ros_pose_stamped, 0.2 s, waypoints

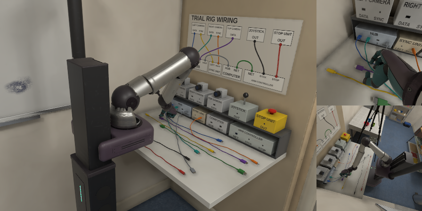R 543 294 34, 0 52 -86, 100 0 0, 15, tips 17 25 106, 17 68 108, 7 44 74, -10 40 66, -22 39 60. Base. Camera -447 -806 683, 60 71 -36, 77 -64 4
pose: {position: {x: 0.5425, y: 0.2939, z: 0.0343}, orientation: {x: -0.682, y: -0.680, z: -0.190, w: 0.190}}
gripper: {position: 0.0154}
thumb: {thumb_x: 0.0174, thumb_y: 0.0255, thumb_z: 0.1063}
index: {index_x: 0.0173, index_y: 0.0681, index_z: 0.1077}
middle: {middle_x: 0.0067, middle_y: 0.0436, middle_z: 0.0740}
ring: {ring_x: -0.0096, ring_y: 0.0403, ring_z: 0.0657}
little: {little_x: -0.0217, little_y: 0.0389, little_z: 0.0599}
base: {forward: 0.0000, left: 0.0000, turn_left: 0.000}

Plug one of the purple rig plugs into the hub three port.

pose: {position: {x: 0.5440, y: 0.3039, z: 0.0280}, orientation: {x: -0.683, y: -0.679, z: -0.190, w: 0.190}}
gripper: {position: 0.0151}
thumb: {thumb_x: 0.0174, thumb_y: 0.0253, thumb_z: 0.1063}
middle: {middle_x: 0.0067, middle_y: 0.0434, middle_z: 0.0734}
ring: {ring_x: -0.0097, ring_y: 0.0405, ring_z: 0.0657}
little: {little_x: -0.0216, little_y: 0.0389, little_z: 0.0600}
